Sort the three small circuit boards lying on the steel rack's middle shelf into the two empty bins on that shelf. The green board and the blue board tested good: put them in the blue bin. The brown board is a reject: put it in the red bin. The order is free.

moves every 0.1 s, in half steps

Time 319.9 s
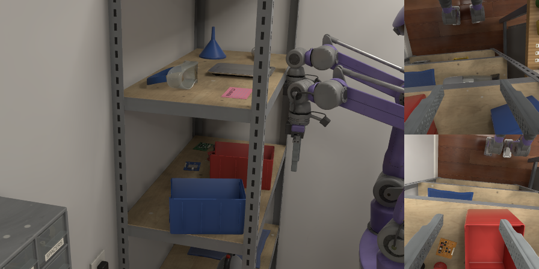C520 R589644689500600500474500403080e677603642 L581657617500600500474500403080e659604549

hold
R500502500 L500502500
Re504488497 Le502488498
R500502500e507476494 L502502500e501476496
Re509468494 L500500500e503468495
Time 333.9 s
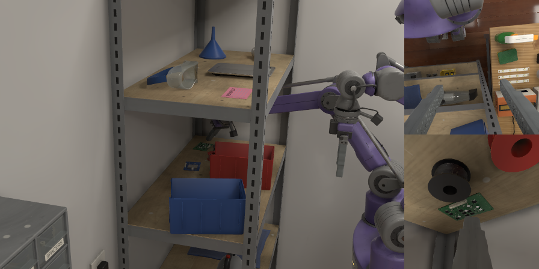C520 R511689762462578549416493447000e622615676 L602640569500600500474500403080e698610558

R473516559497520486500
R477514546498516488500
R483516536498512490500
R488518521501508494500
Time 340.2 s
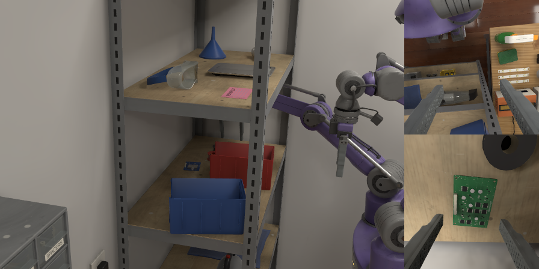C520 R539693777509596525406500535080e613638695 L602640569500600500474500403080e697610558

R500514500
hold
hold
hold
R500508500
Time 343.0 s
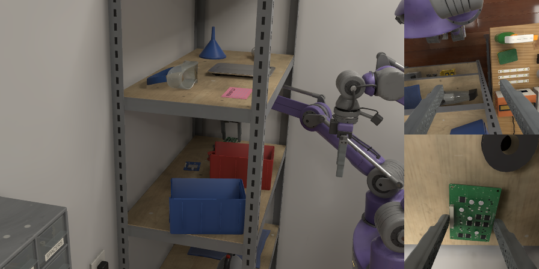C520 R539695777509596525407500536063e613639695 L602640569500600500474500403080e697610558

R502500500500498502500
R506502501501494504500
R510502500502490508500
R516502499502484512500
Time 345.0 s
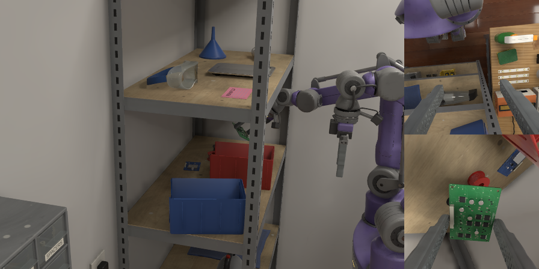C520 R545667731434568533426450455063e665595648 L602640569500600500474500403080e697610558

R480456400513482512500
R479458398512484510500
R479460396510484510500
R479464396510484508500
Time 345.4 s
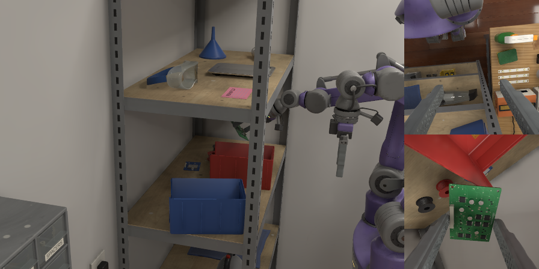C520 R540656707424558530438450440063e677595643 L602640569500600500474500403080e697610558

R477470397509484506500
R475474395509484506500
R476478393509486506500
R478482392511486504500
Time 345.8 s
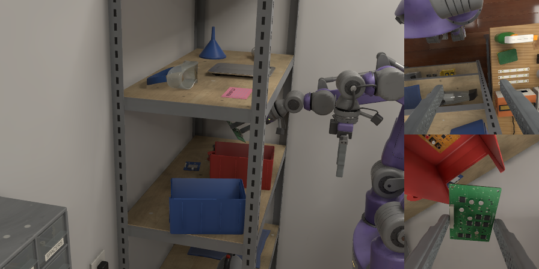C520 R535651684419553525447452430063e685596645 L602640569500600500474500403080e697610558

R478484390511486502500
R476488391508484500500
R476492391508484500500
R476496393508486500500
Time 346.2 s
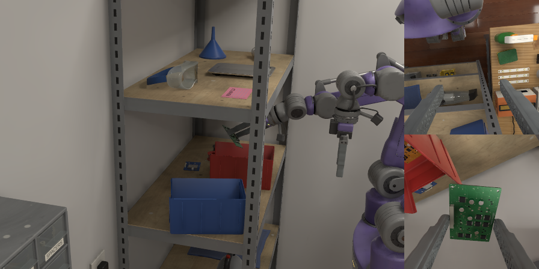C520 R531648661416550520455457421063e685596650 L602640569500600500474500403080e697610558

R478502392508486498500
R478506390507484496500
R480510390509484494500
R480516392509484492500
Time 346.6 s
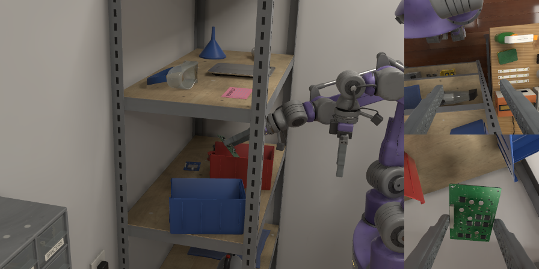C520 R526649640415551515462462415063e677595653 L602640569500600500474500403080e697610558

R479524394508484490500
R479532396510482488500
R480542400509480484500
R479552408508480480500
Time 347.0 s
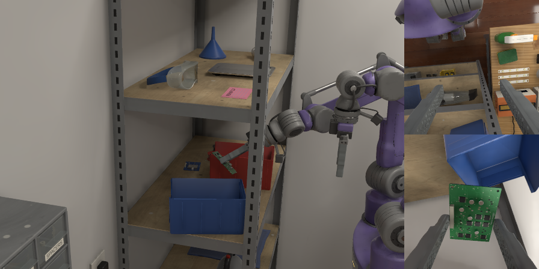C520 R521656615419558508472473408063e665595651 L602640569500600500474500403080e697610558

R481562424509480476500
R484570440509480474500
R487574456509480472500
R490576471508480470500
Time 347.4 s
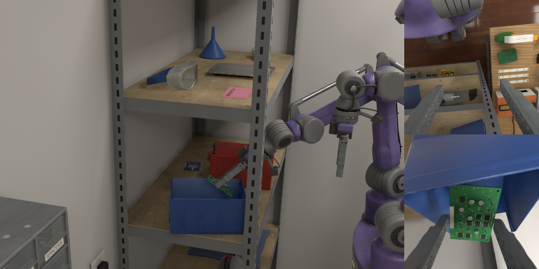C520 R518670601430571502481484403063e651597644 L602640569500600500474500403080e697610558

R493574483508482468500
R496570491510482467500
R501564496510484467500
R506556499508486468500
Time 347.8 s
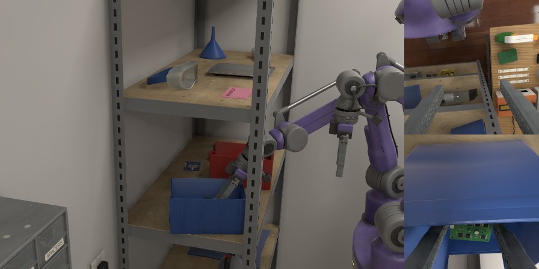C520 R517684599446584499491493401063e639601639 L602640569500600500474500403080e697610558

R506546501506488470500
R506538501505488474500
R506532501504490479500
R506530501503494483500
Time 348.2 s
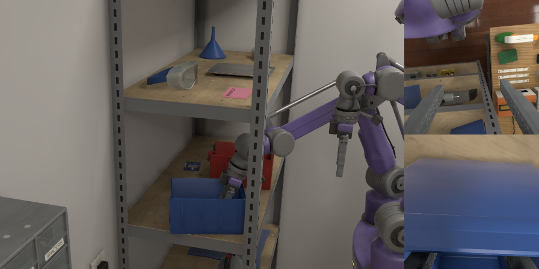C520 R518694599466594499500499400063e631605637 L602640569500600500474500403080e698610558

R506526499503496485500
R504522499502496489500
R502516500501498496511
hold
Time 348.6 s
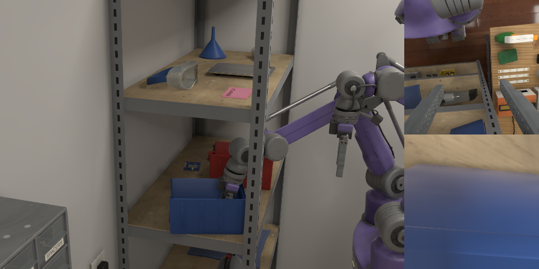C520 R519699599474596499502500400063e627608636 L602640569500600500474500403080e697610558

hold
R500500500
hold
hold
hold
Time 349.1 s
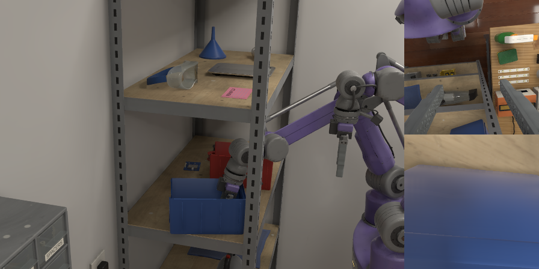C520 R519700599474596500502500400074e627608636 L602640569500600500474500403080e697610558

R500486500498500502500
R500470500497502507500
R502460500497506513500
R504458497494508520500
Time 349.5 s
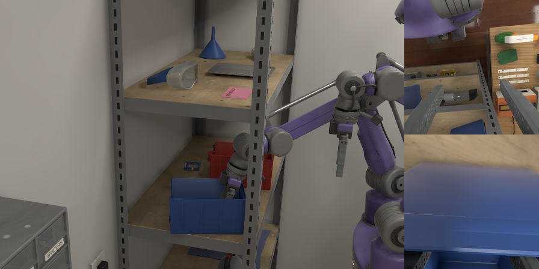C520 R519693599467594498499498400074e631605637 L602640569500600500474500403080e697610558

R504454497491510526500
R502450498489512529500
R502448498490512531500
R502448500488514533500
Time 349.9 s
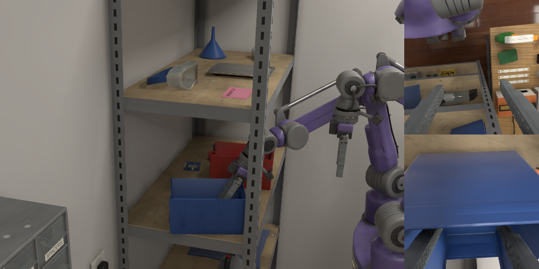C520 R520682598447585495492490401074e642600641 L602640569500600500474500403080e697610558

R502444502488514533500
R501440504488514533506
R498438509488514533500
R497438515488516531500
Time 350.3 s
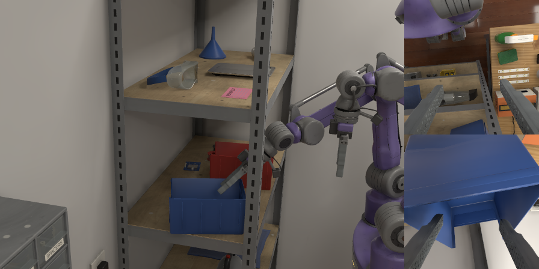C520 R520669599428569495485478404080e653596645 L602640569500600500474500403080e697610558

R495438526489516527500
R493442538493516524500
R489450555494516522500
R488458570496518519500
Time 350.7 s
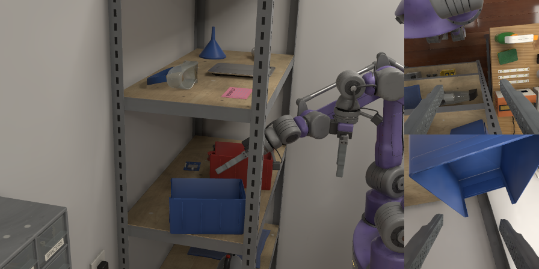C520 R518658609417556501478469407080e660595649 L602640569500600500474500403080e697610558

R485468589497518517500
R484476601499518515500
R483484608500518512500
R483490609500518510500
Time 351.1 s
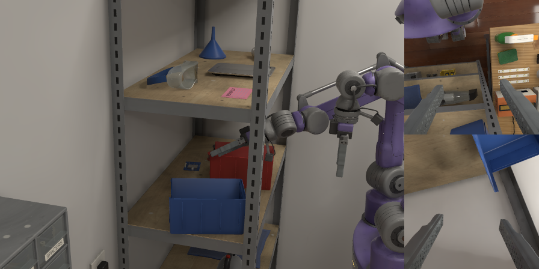C520 R515653630413547511470466411080e665595650 L602640569500600500474500403080e697610558

R481498610500516508500
R482502612501516506500
R482504612501516504500
R481508610501516504500
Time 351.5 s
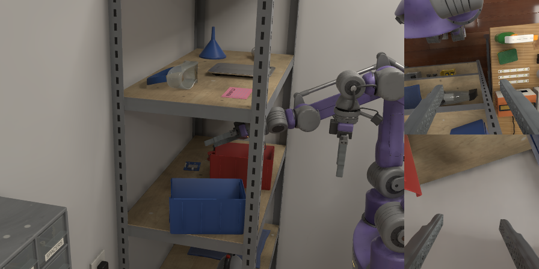C520 R511653654413544521461464415080e664595650 L602640569500600500474500403080e697610558

R481512608498516502500
R481514608498516500500
R479516608498516500500
R479520606498516500500
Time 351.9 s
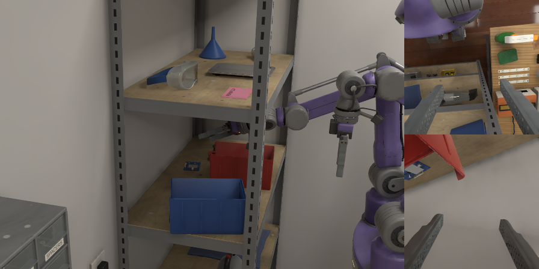C520 R506657678415544530452463421080e658596650 L602640569500600500474500403080e697610558

R479526606498516498500
R478530604497516496500
R476536603495518495500
R475540599493518493500
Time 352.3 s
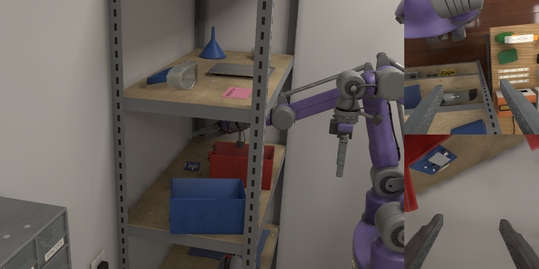C520 R501664700421547539442461428080e647598653 L602640569500600500474500403080e697610558

R475546597493518493500
R472550593490520492500
R471558590487524488500
R472562583485526485500
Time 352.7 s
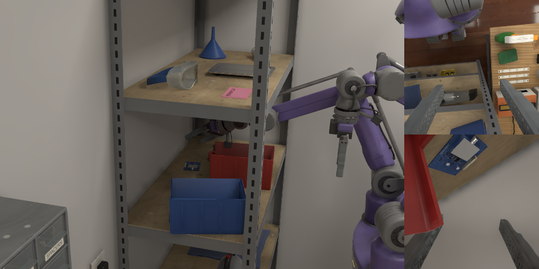C520 R495675720431556546429461442080e633604660 L602640569500600500474500403080e698610558

R475560568484524483500
R480556551484524481500
R484548534484526481500
R488540521483526479500
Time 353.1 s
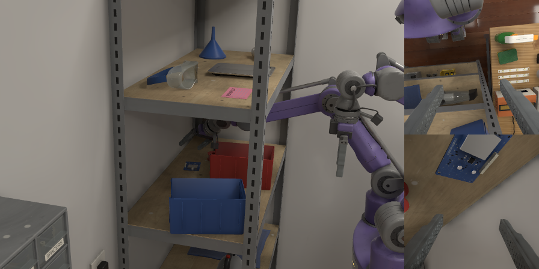C520 R492686729447569550416465458080e619614665 L602640569500600500474500403080e698610558

R495532505483526479500
R500526492483526479500
R505518483485526477500
R510512478487526476500
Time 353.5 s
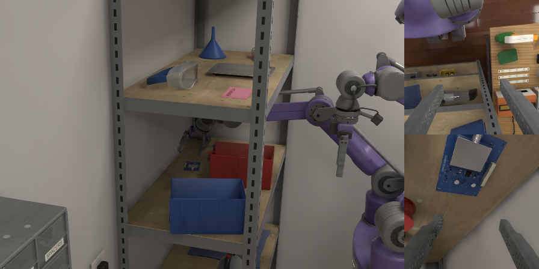C520 R491691729469582549405476480080e609624667 L602640569500600500474500403080e698610558

R513506475487526478500
R515502473490524480500
R515500474492520481500
R516502476493516483500
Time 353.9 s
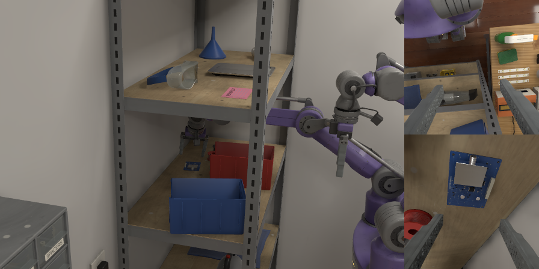C520 R495692723492589545400492500080e601635667 L602640569500600500474500403080e698610558

R513504481493514485500
R511504483496512489500
R510508488498508492500
R507512493499506494500
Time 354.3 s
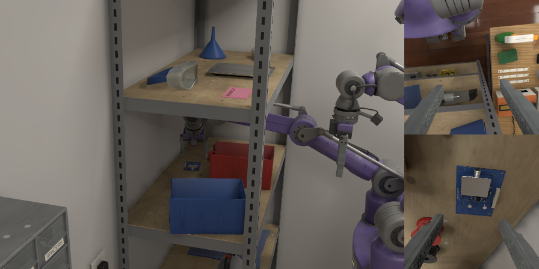C520 R497693719503590543400499507080e596643667 L602640569500600500474500403080e697610558

hold
hold
R500500500
hold
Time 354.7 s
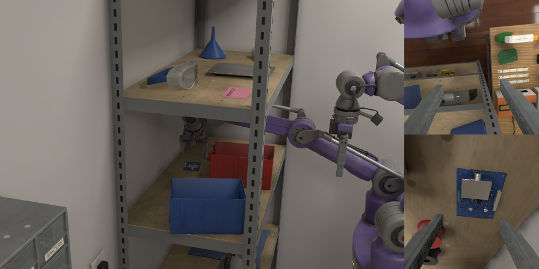C520 R497694719504590542400500508080e595645667 L602640569500600500474500403080e697610558

R500502498
R496510501
R492518502500502500500
R492524502
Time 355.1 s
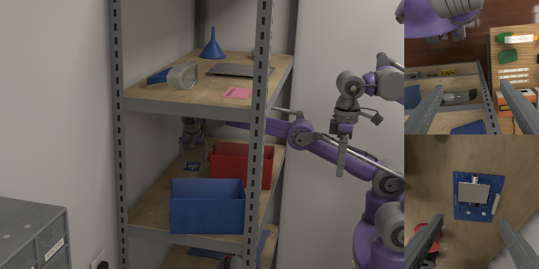C520 R496697719504590542400500509080e594648667 L602640569500600500474500403080e697610558

R494524501
R496520501
R498516500
hold
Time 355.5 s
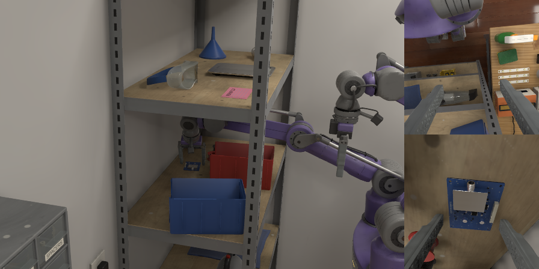C520 R496701719504590543400500509080e594649667 L602640569500600500474500403080e697610558

hold
hold
R500504500500500500475
hold
hold
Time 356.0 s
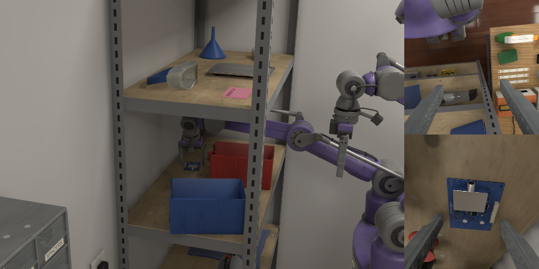C520 R496701719504590543400500509079e594649667 L603640569500600500474500403080e697610558

hold
hold
hold
R500498500
R502488500
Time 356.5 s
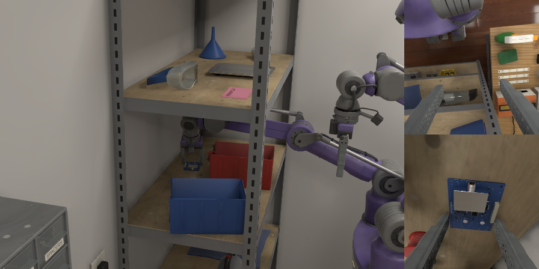C520 R496701719504590543400500509063e594648667 L603640569500600500474500403080e697610558

R506476499
R512466498
R510470498
R506484499
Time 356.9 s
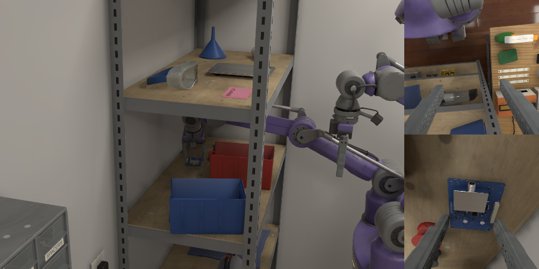C520 R497695719504590543400500509063e595645667 L603639569500600500474500403080e697610558

hold
hold
hold
R495500503498496502500
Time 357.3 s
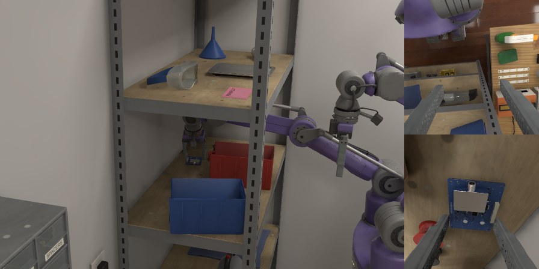C520 R498694719504590542400500509063e596644667 L602640569500600500474500403080e697610558

R491502508499492506500
R488502513498486513500
R486502513499482516500
R483502516500478520500
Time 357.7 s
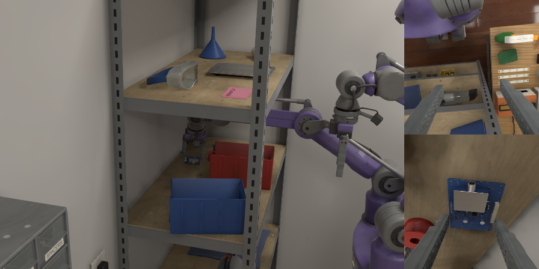C520 R495695721490590542400490498063e600636667 L602640569500600500474500403080e697610558

R479500517500474522500
R479496517501472524500
R480492514503470526500
R482488510505470525500
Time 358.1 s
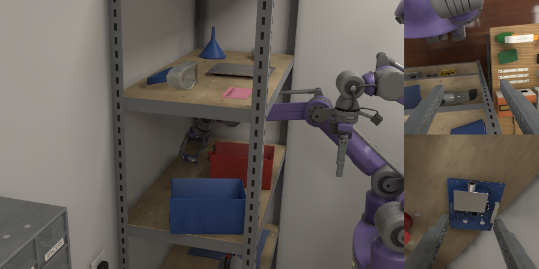C520 R490694725466586539407473477063e608625668 L602640569500600500474500403080e697610558

R485484505507472525500
R486480501507472525500
R491474494509472525500
R495466487511472522500
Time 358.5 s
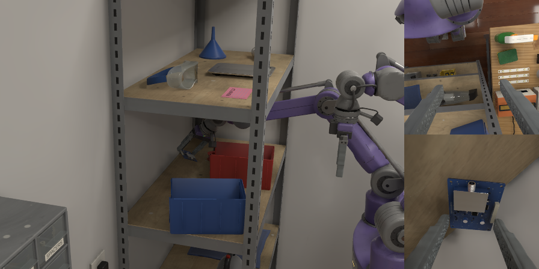C520 R488690725446577535418460459063e616617668 L602640569500600500474500403080e697610558

R500460478513472522500
R502456469515472522500
R506452458517472521500
R509446445518472521500
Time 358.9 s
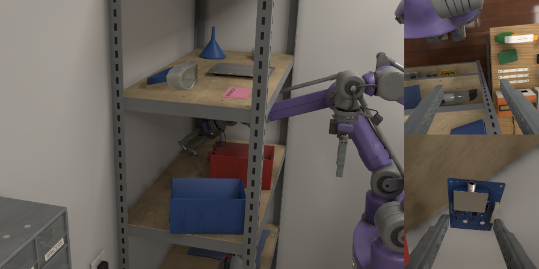C520 R489679717426561528438454436063e625610664 L602640569500600500474500403080e697610558

R511444434518472521500
R513442422520474518500
R514442409522476516500
R513446402523476514500
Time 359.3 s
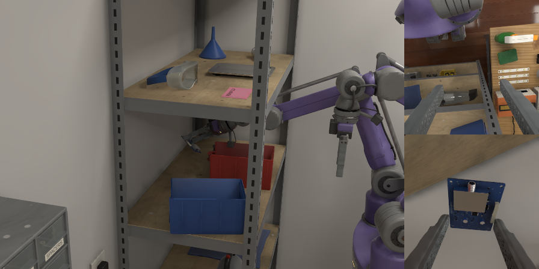C520 R491668702415548522455458421063e636603658 L602640569500600500474500403080e697610558

R510450398523478512500
R508456396520480510500
R507462393520482508500
R504466391522484508500
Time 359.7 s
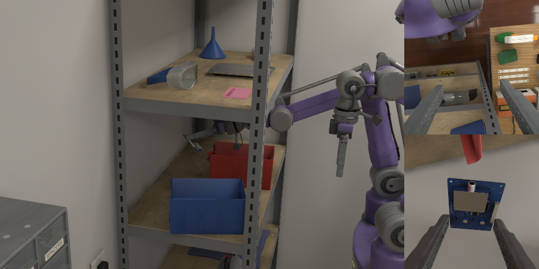C520 R493658680409539516471469410063e645599653 L602640569500600500474500403080e697610558

R502468389522484508500
R498474390520484506500
R496478391519484504500
R494480389521486504500
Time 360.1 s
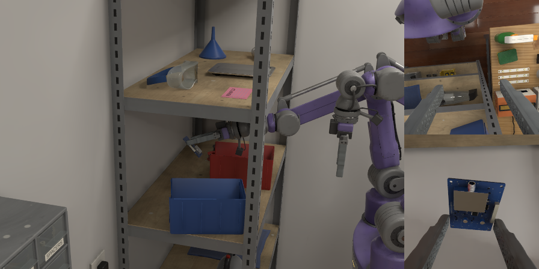C520 R493652653406532511484484403063e649597650 L602640569500600500474500403080e697610558

R491484387521486504500
R490490388523486503500
R488494388523486502500
R486498389522486500500
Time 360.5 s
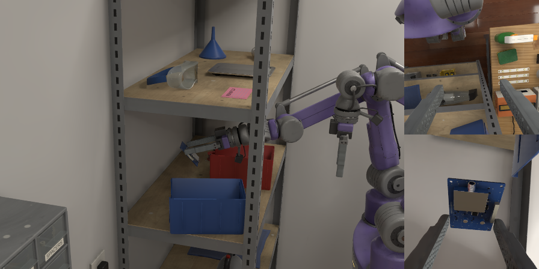C520 R491650629404529506494500400063e646598647 L602640569500600500474500403080e697610558

R484504393522486498500
R484514401522488496500
R484524413521488492500
R486532429518488488500
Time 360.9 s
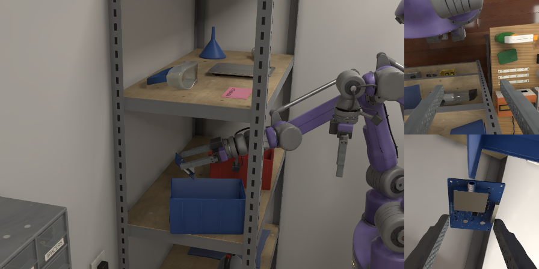C520 R487654609405532502503516401063e639601642 L602640569500600500474500403080e697610558

R489540447515490485500
R494546462512492479500
R499550474509494476500
R505556485506498470500
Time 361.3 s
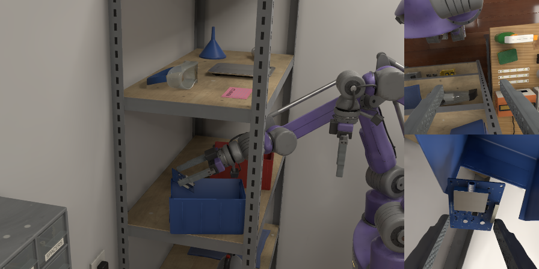C520 R486662601410544501511523403063e634604638 L602640569500600500474500403080e697610558

R511562494503500465500
R514564497498502462500
R513564502494506462500
R511562502490508463500
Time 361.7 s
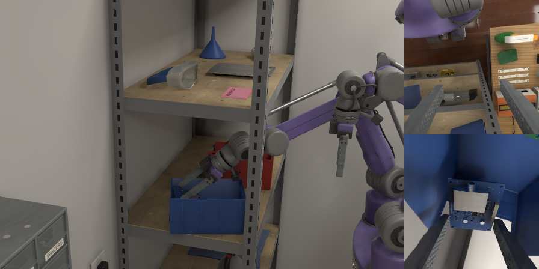C520 R489678601427569502514518403063e628607636 L602640569500600500474500403080e697610558

R508560500489512466500
R504556499489514467500
R502552498488514470500
R500546498489514476500
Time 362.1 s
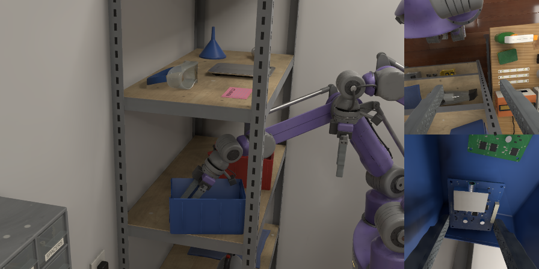C520 R490688600443582502509508401063e620613634 L602640569500600500474500403080e697610558

R498540498490514480500
R497536496493512483500
R499532496495508485500
R500526498496506491500
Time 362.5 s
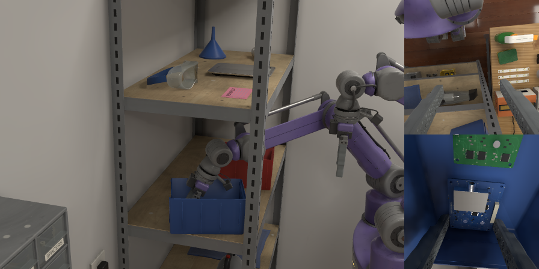C520 R489697600456590501500501400063e614618632 L602640569500600500474500403080e698610558

R498522500497506495511
R500512500
hold
hold
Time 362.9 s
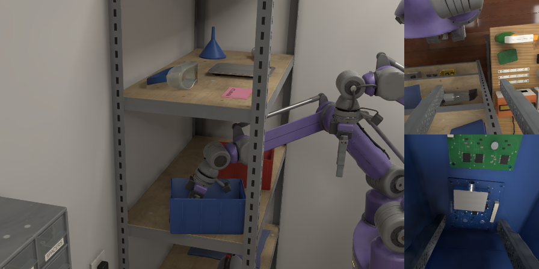C520 R489699600457590501498500400074e612620632 L602640569500600500474500403080e697610558

R500500500
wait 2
R498486498500498502500
R498470498501494506500
R495462497505490513500
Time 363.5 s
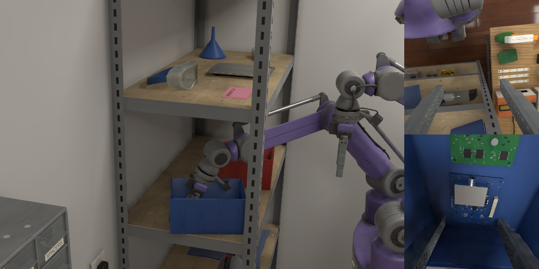C520 R489696599456590500500501400074e613619632 L602640569500600500474500403080e697610558

R493462497506488519500
R491460496509486525500
R491458496512482528500
R489458494512482530500
